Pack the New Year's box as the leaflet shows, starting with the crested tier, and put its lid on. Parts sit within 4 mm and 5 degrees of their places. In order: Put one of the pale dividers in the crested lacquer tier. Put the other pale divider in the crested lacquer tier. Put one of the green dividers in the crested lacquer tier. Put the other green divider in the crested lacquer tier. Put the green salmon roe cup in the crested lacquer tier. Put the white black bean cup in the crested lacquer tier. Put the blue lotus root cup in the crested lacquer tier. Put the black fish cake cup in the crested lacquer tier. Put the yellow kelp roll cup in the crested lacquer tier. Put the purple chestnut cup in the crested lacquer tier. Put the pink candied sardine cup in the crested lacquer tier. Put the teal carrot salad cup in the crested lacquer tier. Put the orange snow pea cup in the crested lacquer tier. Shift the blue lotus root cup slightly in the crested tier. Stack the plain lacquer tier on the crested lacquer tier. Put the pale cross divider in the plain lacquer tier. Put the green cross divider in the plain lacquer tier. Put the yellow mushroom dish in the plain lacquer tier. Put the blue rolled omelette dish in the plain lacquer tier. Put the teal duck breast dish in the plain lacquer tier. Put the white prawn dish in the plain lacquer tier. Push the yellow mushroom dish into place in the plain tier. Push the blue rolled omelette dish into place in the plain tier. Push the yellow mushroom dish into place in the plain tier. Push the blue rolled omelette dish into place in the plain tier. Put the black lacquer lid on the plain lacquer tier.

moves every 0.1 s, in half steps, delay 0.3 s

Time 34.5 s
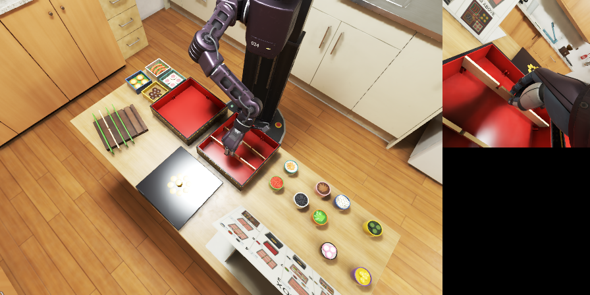C563 R514705349497600498435496424000t513533605i520546605m505546605r492535550l482534545e487638415

R504494501503500504500
R504494499503502504500
hold
R502500502502504500500
R502502502500506500500
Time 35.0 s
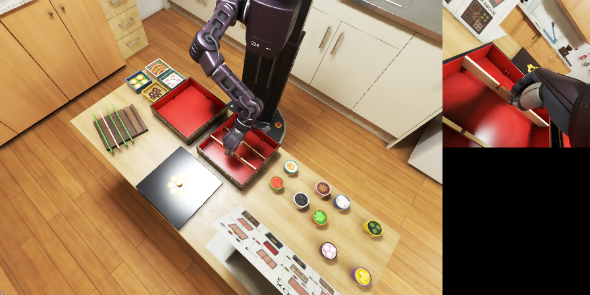C563 R515705349495600500434497425001t513533605i520546605m505546605r492535550l482534545e488638414

R502502502e498512500
Re496512501
hold
hold
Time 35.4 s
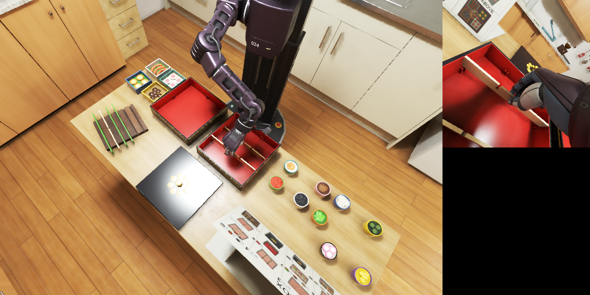C563 R515705349495600500432497427001t513533605i520546605m505546605r492535550l482534545e489639414

hold
R500500502
R500502502502502502500
R502508502
R502512502
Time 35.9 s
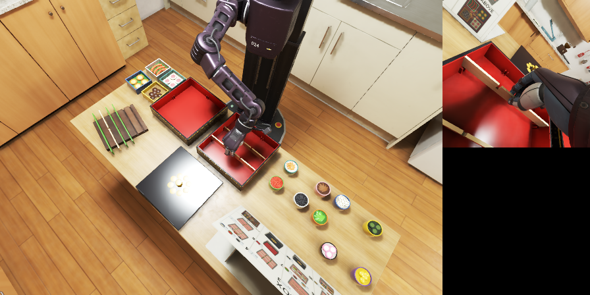C563 R515705349495600500432497427001t513533605i520546605m505546605r492535550l482534545e488640414

hold
R500502500
hold
Rt502506498i500497499
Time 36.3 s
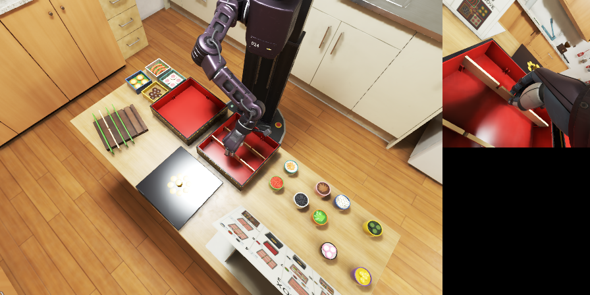C563 R515707349495600501431497427001t513533605i520546605m505546605r492535550l482534545e489641414

hold
R502502502e496512501
R502510502e496520501
R502516502e496524501
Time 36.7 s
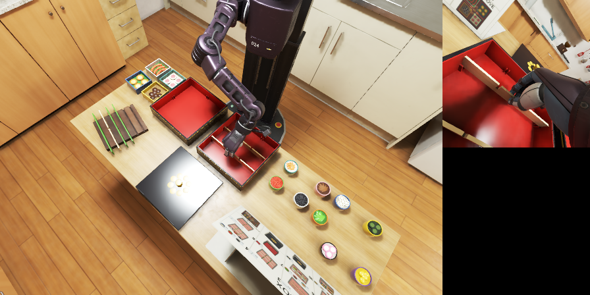C563 R514707349495600501431497427001t513533604i520546605m505546605r492535550l482534545e489641414

R502518502e500516500
R502512502
R502506502
hold
